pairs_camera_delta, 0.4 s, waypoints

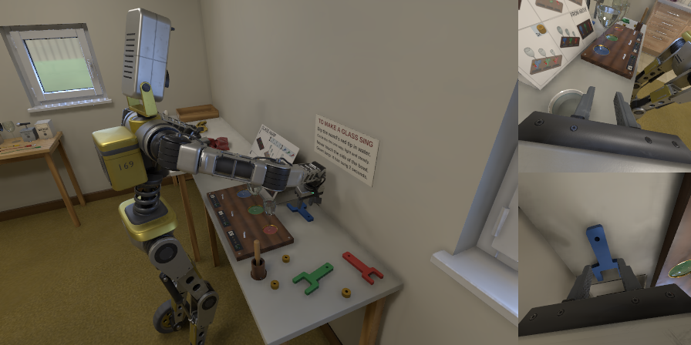R 200 139 1210, -9 69 72, -92 21 -32, 46. L -288 -90 1543, 55 74 -40, -80 31 -52, 35. Base. Camera 746, -5 -89 -46

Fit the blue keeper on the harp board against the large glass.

R: position x=+1 y=+1 z=+2 rotation rx=+0.0 ry=+0.0 rz=-0.2 | L: position x=+0 y=+0 z=+0
